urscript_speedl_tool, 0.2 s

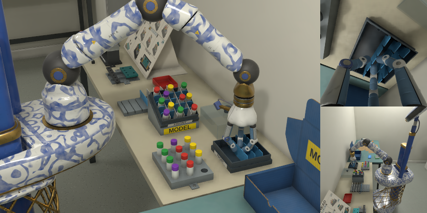R 232 775 1187, -2 100 -2, 95 2 32, 16, tips 0 -17 146, 14 8 147, -13 8 146. Base. Camera 818, -1 47 88, 100 2 0

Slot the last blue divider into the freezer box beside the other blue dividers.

speedl(in_tool([-0.001, -0.002, -0.093, 0.00, 0.00, 0.00]), a=5)
rq_move(226)
set_thumb([0.000, 0.000, 0.000])
set_index([0.000, 0.000, 0.000])
set_middle([0.000, 0.000, 0.000])
set_base([0.000, 0.000, 0.00])
